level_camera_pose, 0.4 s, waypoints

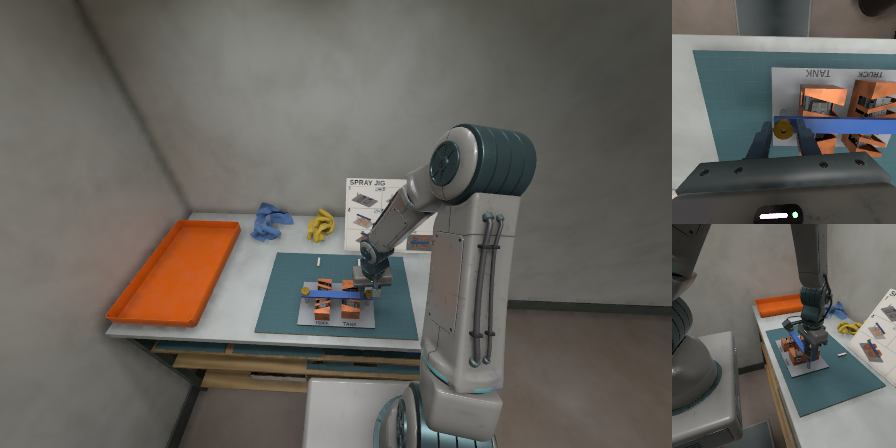R 106 702 420, 0 100 0, -100 0 -6, 34. Base. Camera 1594, 0 69 73, 100 0 0
R526676355500600500400500494034 B500500500

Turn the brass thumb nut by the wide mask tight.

R527675355500600500401500485015
